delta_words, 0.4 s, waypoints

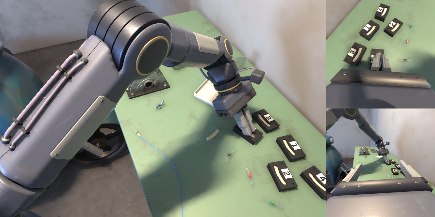R 158 374 34, -3 7 100, 98 -18 4, 110. L 223 538 391, 45 76 -47, -72 0 -70, 7. Camera 572, -1 76 65, 100 1 0

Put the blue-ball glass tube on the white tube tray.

R right 0 L left 9 up 30 away 23 ccw 4 close 2
